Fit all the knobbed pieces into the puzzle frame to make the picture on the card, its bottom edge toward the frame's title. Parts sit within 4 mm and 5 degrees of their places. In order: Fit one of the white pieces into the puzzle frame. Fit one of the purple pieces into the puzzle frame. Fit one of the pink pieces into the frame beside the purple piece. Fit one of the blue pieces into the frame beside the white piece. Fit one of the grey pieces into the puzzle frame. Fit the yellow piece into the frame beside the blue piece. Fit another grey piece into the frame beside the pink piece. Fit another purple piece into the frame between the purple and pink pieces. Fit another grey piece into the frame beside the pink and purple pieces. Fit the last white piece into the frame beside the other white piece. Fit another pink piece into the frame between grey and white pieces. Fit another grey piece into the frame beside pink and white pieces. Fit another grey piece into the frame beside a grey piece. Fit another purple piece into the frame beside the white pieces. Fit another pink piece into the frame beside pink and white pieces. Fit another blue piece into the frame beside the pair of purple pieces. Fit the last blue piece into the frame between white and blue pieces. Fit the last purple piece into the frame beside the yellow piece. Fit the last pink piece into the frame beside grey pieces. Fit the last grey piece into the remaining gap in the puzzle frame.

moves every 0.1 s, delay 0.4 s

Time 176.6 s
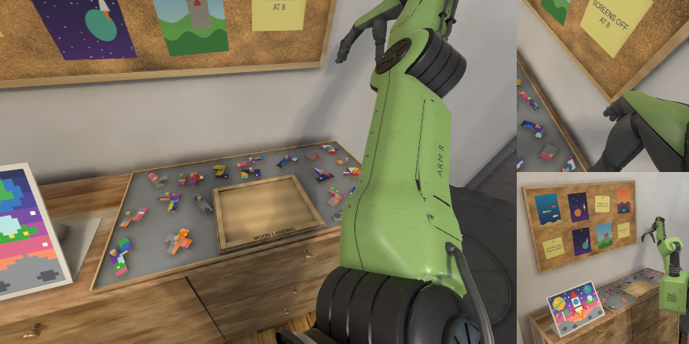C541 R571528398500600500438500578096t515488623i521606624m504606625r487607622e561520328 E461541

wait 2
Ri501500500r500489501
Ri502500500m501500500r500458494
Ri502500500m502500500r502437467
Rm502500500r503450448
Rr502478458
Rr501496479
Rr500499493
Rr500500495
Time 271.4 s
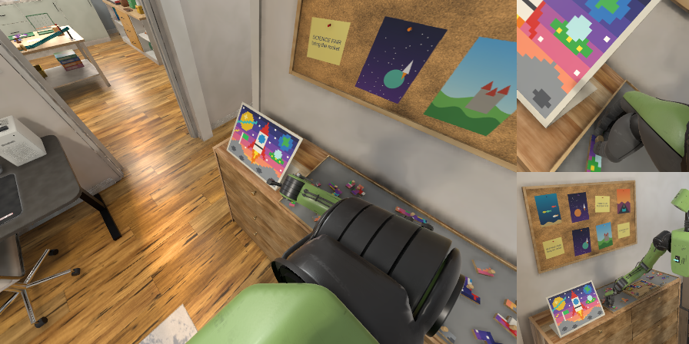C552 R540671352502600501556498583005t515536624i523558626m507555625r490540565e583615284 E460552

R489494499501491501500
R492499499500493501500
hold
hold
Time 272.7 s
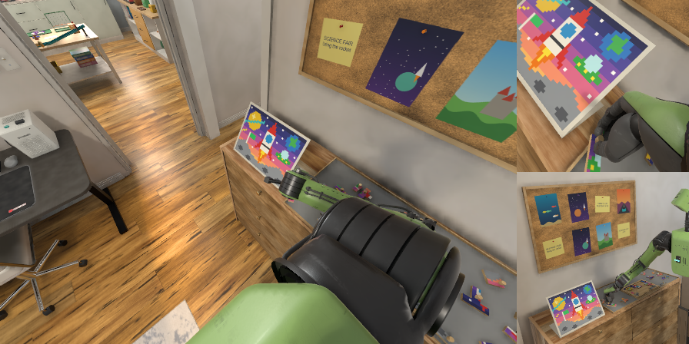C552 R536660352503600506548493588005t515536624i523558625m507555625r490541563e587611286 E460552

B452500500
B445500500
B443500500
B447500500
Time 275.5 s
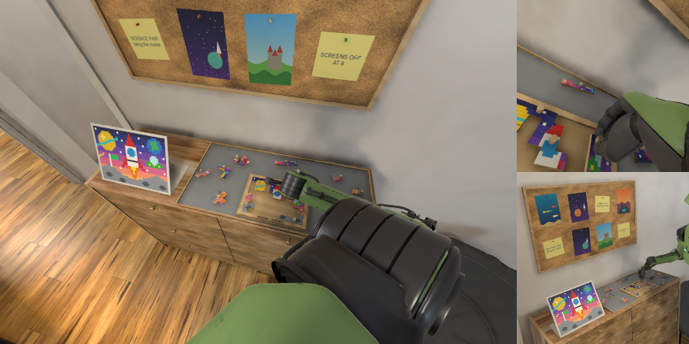C552 R537661352503600507548493588005t515536624i523558625m507556625r490541563e586610288 E460552

hold
hold
hold
R498508500499499501500
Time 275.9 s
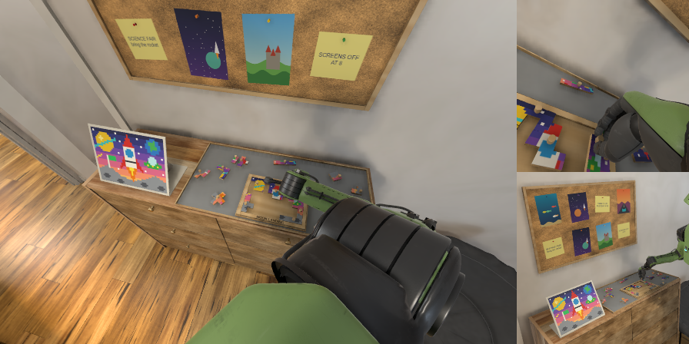C552 R537660352503600506548493588005t515536624i523558625m507556625r490541563e587611287 E460552

R497517499498498502500
R498518499497498501500
R500513500498499501500
R500510500
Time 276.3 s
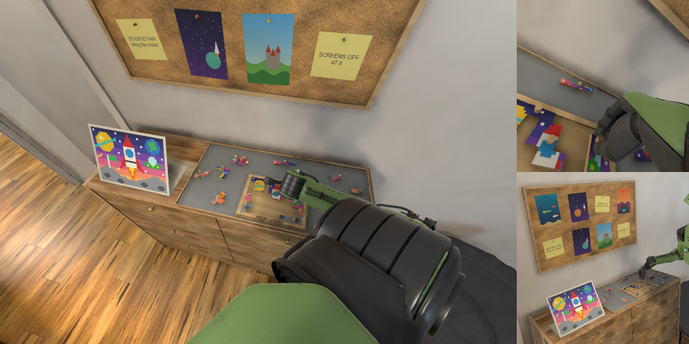C552 R536661352503600506548493588005t515536624i523558625m507555625r490541563e586611287 E460552

R501508500499500501500
R501506500
R501503499
R501503498
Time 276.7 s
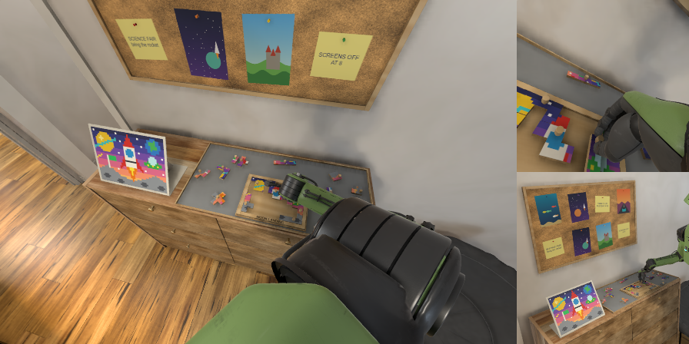C552 R536667352501600503546497589005t515536624i523558625m507555625r490541563e585613285 E460552

R500503499
hold
R500500500500500500500
hold
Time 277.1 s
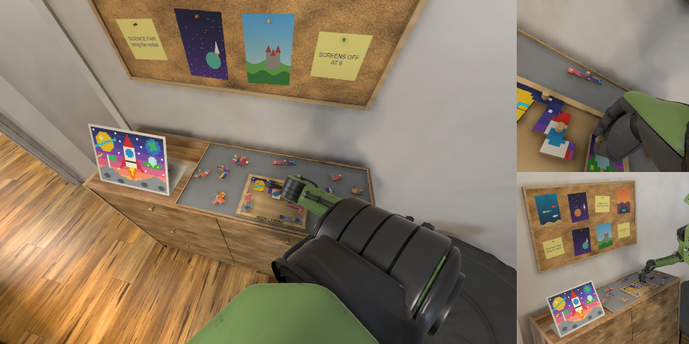C552 R536670351500600502546498589005t515536624i523558625m507555625r490541563e584614284 E460552

hold
Rt500501500i500499500
Rt500501500i500501500
Rt500498500i500502500m500502500
Rt500497500i500503500m500503500
Rm500503500
Ri500501500m500504500r500500501
R499500499i500499500r500499502
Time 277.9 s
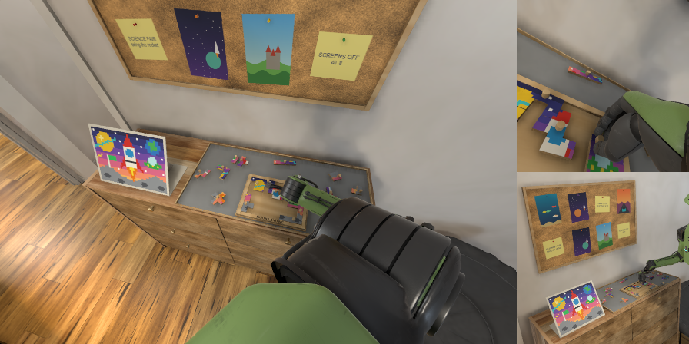C552 R536670351500600502546498589006t515536624i524559625m507555625r490541563e584614283 E460552

Ri500499500
Rr500499502
hold
R500494500501500499500r500500501
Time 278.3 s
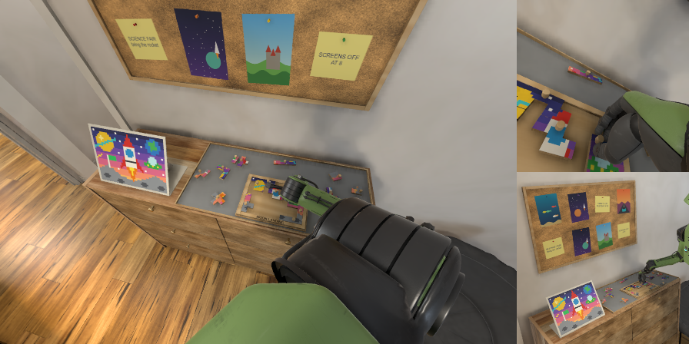C552 R536670351500600502546498589012t515533624i524561625m507560625r490541563e584614283 E460552

R500485500502500498500
R500480500502500498500t500497500i500503500m500502500
R499482500502500498500
R499488499502500499500
hold
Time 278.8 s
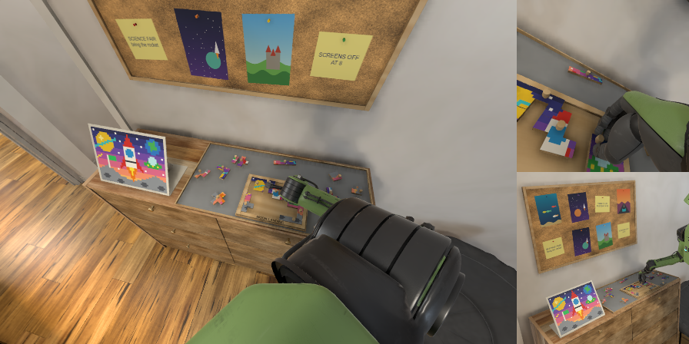C552 R536670351500600502546498589012t515533624i524561625m507561625r490540566e585614283 E460552

hold
R500500500
hold
B500500495
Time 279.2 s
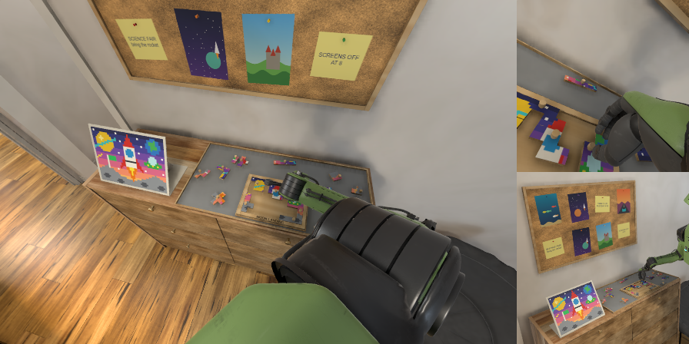C552 R536662351502600505546494589017t515531624i524563625m507563625r490540566e586611286 E460552

B500500481
R501500499 B500500462
B500500448
B500500443
B500500446
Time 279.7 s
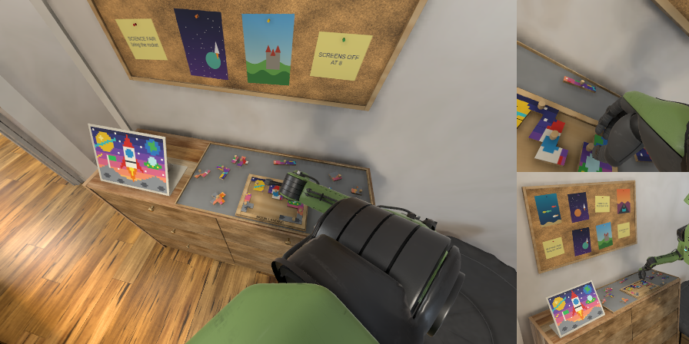C552 R536662351502600506546494589018t515530624i524563625m507563625r490540566e587611286 E460552

B500500458
B500500477
hold
R498500501
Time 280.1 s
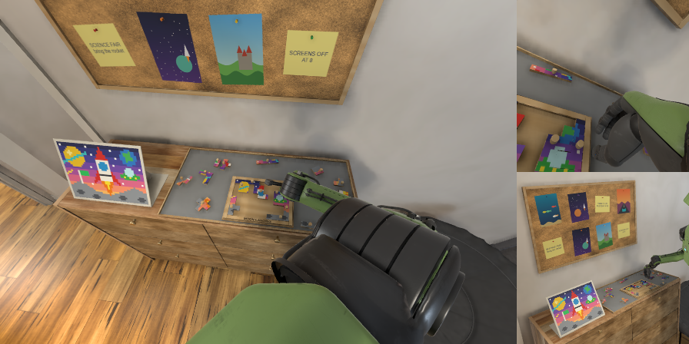C552 R536662351502600506546494589018t515530624i524563625m507563625r490540566e587611286 E460552

hold
hold
hold
hold
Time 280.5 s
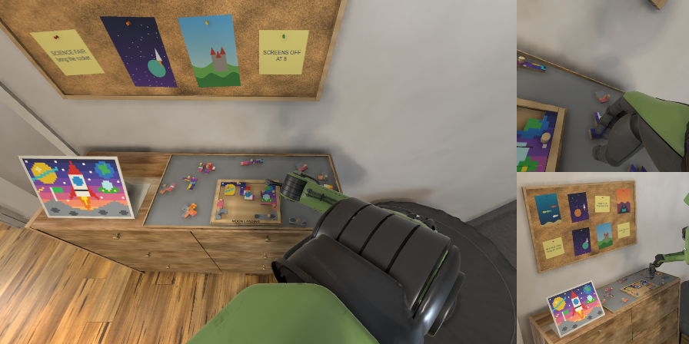C552 R536662351502600506546494589018t515530624i524563625m507563625r490540566e587611286 E460552

R500502500
R499505500e500505500
hold
hold
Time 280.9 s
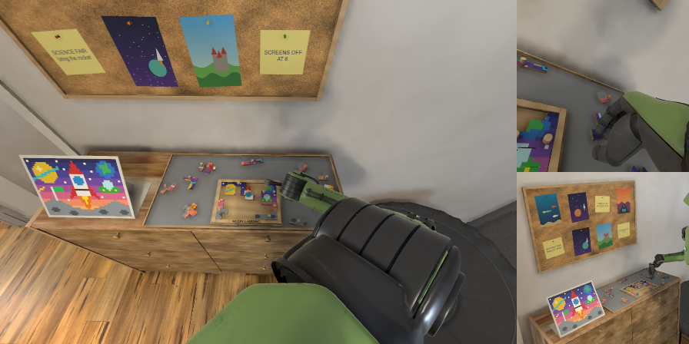C552 R536662351502600506546494589018t515530624i524563625m507563625r490540566e587611286 E460552

R500500500
hold
hold
R500500502500501500500
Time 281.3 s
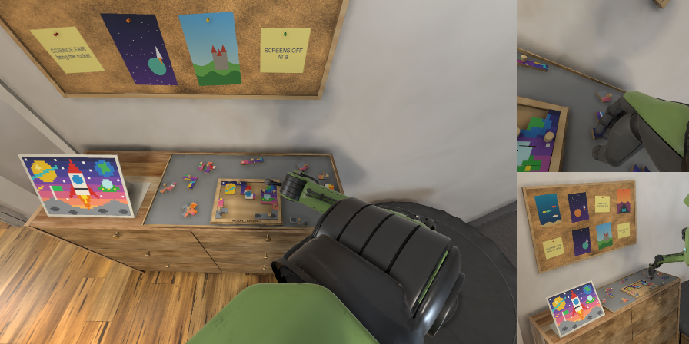C552 R536662351502600506546494589018t515530624i524563625m507563625r490540566e587611286 E460552

R502500512500507500500
R504501524500514500500
R506501535500521500500
R508500542499525500500
R511499543499527500500
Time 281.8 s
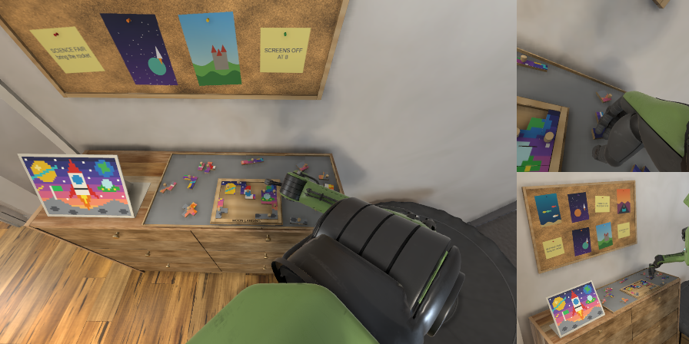C552 R536662352502600506546494589018t515530624i524563625m507563625r490540566e586611286 E460552

R513498540499528501500
R515498535499528501500
R517498531498528501500
R519499527499528501500
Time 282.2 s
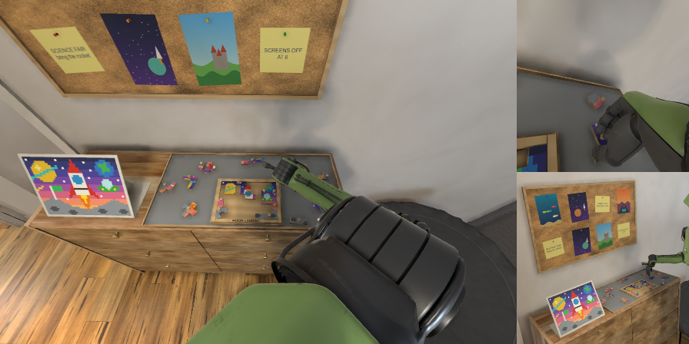C552 R539663365504600504569494572018t515530624i524563625m507563625r490540566e574617294 E460552

R520499524500527501500
R522499519501527501500
R523498515501527500500
R520498510501523500500
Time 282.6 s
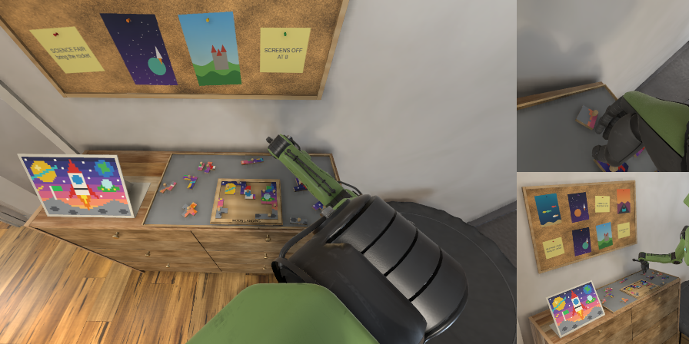C552 R544663381503600500592497538018t515530624i524563625m507563625r490540566e559617308 E460552

R515498506501517500500
R508499502
R503499500500502500500
hold
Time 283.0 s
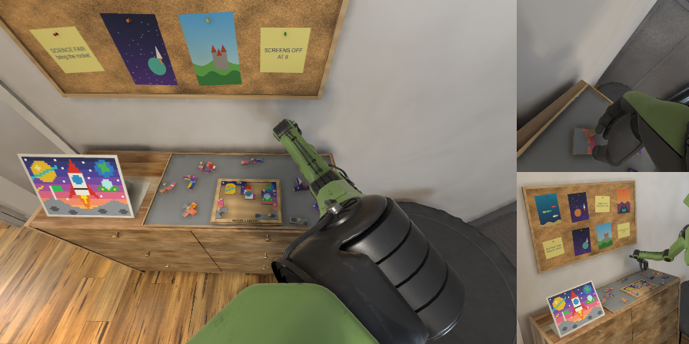C552 R553663390501600499600499498018t515530624i524563625m507563625r490540566e550610320 E460552

hold
hold
hold
R500507500
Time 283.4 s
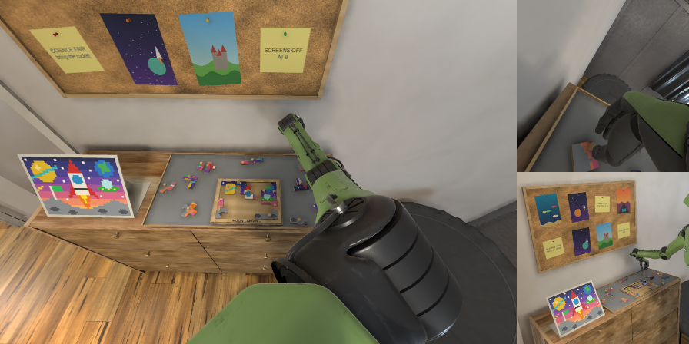C552 R557662391501600499599499483018t515530624i524563625m507563625r490540566e547606324 E460552

R500513500501501501500
R499515500501501501500
R500512500501500501500t500502500i500497500m500498500
R500510500t500504499i500499500m499499500r500500499
R500507499t500502500i500498500m500498500r500500501
